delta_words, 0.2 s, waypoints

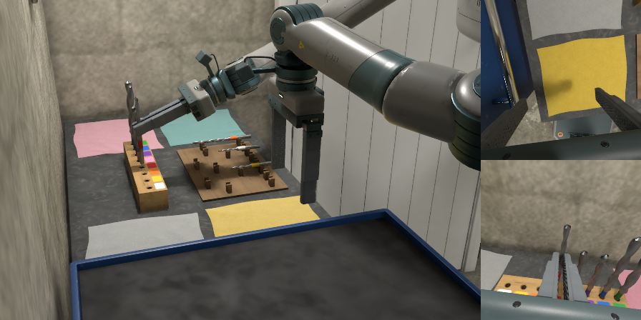R -227 437 1145, -89 37 -27, -29 0 96, 9. L 87 423 862, 0 100 0, -29 0 96, 128. Camera 1378, 0 41 91, 100 1 0

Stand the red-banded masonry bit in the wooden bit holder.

R down 4 near 1 close 9 L right 0
